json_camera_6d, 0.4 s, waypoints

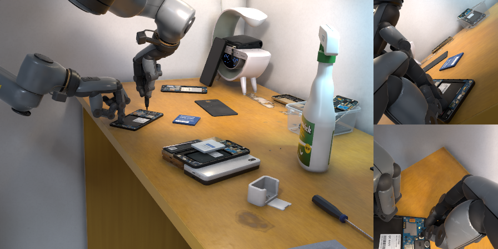R -101 -82 1196, -3 95 32, -56 -28 78, 0, tips 17 38 122, 24 53 124, 6 55 124, -14 43 56. L -156 -17 1146, 39 77 50, -79 56 -24, 0, tips 23 -44 81, 23 -41 121, 6 -44 75, -13 -40 67. Base. Camera 377, 4 -95 -32
{"right": {"position": [-0.101, -0.082, 1.196], "rotation": [-0.827, 0.156, -0.541, -0.562, -0.283, 0.777], "gripper": 0.000, "thumb": [0.017, 0.038, 0.122], "index": [0.024, 0.053, 0.124], "middle": [0.006, 0.055, 0.124], "ring": [-0.014, 0.043, 0.056]}, "left": {"position": [-0.156, -0.017, 1.146], "rotation": [0.467, 0.299, -0.832, -0.792, 0.561, -0.242], "gripper": 0.000, "thumb": [0.023, -0.044, 0.081], "index": [0.023, -0.041, 0.121], "middle": [0.006, -0.044, 0.075], "ring": [-0.013, -0.040, 0.067]}, "base": [0.000, 0.000, 0.000]}

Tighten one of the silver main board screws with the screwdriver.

{"right": {"position": [-0.097, -0.080, 1.199], "rotation": [-0.974, -0.106, 0.200, 0.224, -0.313, 0.923], "gripper": 0.000, "thumb": [0.018, 0.061, 0.113], "index": [0.024, 0.045, 0.120], "middle": [0.006, 0.039, 0.114], "ring": [-0.014, 0.043, 0.056]}, "left": {"position": [-0.157, -0.011, 1.150], "rotation": [0.468, 0.306, -0.829, -0.795, 0.555, -0.244], "gripper": 0.000, "thumb": [0.023, -0.044, 0.080], "index": [0.023, -0.038, 0.119], "middle": [0.006, -0.044, 0.076], "ring": [-0.013, -0.040, 0.067]}, "base": [0.000, 0.000, 0.000]}
